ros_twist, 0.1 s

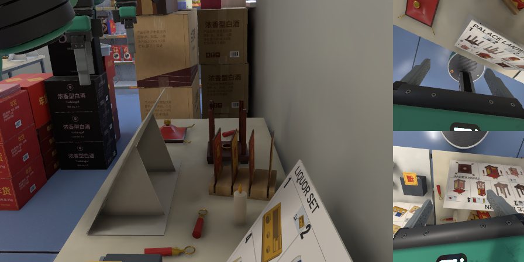R 397 -140 390, 0 0 -100, 0 100 0, 110. L 503 211 401, 0 0 -100, 0 -100 0, 110. Base. Camera 483 -934 528, 18 92 -35, 98 -20 -4

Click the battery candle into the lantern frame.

right_twist: {linear: {x: 0.018, y: 0.008, z: -0.005}, angular: {x: 0.00, y: 0.00, z: 0.00}}
right_gripper: {position: 0.110}
left_twist: {linear: {x: 0.018, y: 0.008, z: -0.009}, angular: {x: 0.00, y: 0.00, z: 0.00}}
left_gripper: {position: 0.110}
cmd_vel: {linear: {x: 0.184, y: 0.118}, angular: {z: 0.00}}
